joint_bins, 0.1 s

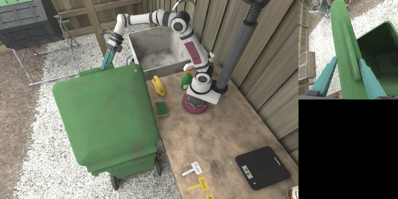R joints 83 25 79 27 80 135, 228 -463 1227, 73 -14 -67, -68 -27 -68, 52. Camera 645 67 1821, -47 -31 -82, -48 88 -6

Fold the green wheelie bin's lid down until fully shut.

134 138 128 135 126 126 164
